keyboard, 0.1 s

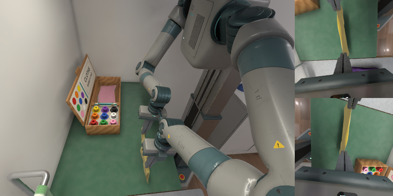R 59 634 466, -18 98 -3, -98 -18 -13, 2. L 81 634 293, -18 98 -2, 97 18 13, 2. Camera 1546, 8 65 76, 99 -12 0

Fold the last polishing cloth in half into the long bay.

R> a9 r9 w3 j2 L> a9 r8 w2 j2
